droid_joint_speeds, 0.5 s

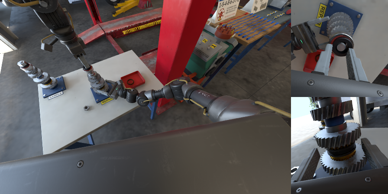R joints 55 3 -110 75 37 -8 -119, 549 197 85, 50 87 2, 87 -50 0, 79. L joints 121 23 -121 91 -72 28 95, 568 227 263, 0 0 -100, 87 50 0, 28. Torso joints 733. Base. Camera 116 -12 612, 49 -9 -86, -17 -98 0

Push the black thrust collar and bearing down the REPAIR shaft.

[0.03, 0.36, -0.07, 0.59, 0.12, -0.13, -0.23, 0.29, -0.10, 0.01, -0.01, -0.01, 0.05, -0.08, 0.00, 0.75, 0.000, 0.000, 0.000, 0.000]
